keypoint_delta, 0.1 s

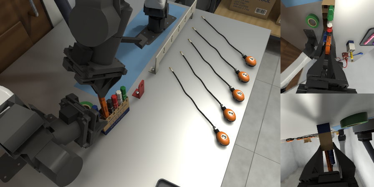R -116 508 277, 57 38 73, -79 -1 62, 34. L -93 399 290, -40 85 -35, 66 1 -75, 12. Camera 571, -2 82 58, 100 2 0

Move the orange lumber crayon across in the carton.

R500500500497500503504500497 L500487502497499502503500495
